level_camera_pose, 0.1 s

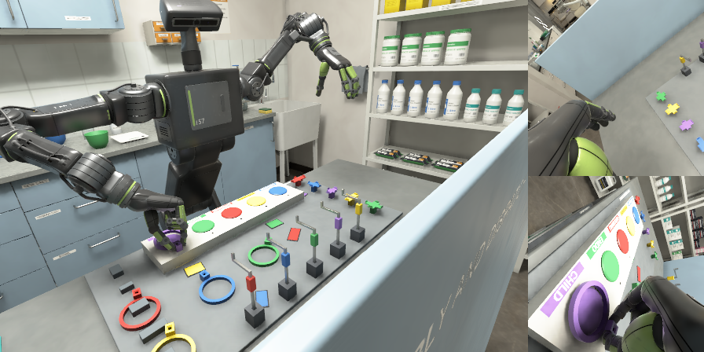R -215 368 523, 32 88 -37, 76 0 65, 3, tips 15 34 124, 16 58 125, 7 45 63, -10 43 56, -22 42 51. L 210 123 919, 0 100 0, -67 0 75, 96, tips 15 12 123, 21 -106 124, 4 -106 125, -13 -107 122, -28 -104 102. Base. Camera 423, -2 39 92, 100 6 0
R446592381532588463576500565003t500500500i500500500m500500500r500500500l500500500 L553531480500600500433500575096t500500500i500500500m500500500r500500500l500500500 B500500500

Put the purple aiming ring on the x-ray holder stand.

R446592381532588463576500565006t500497500i500503500l501499500
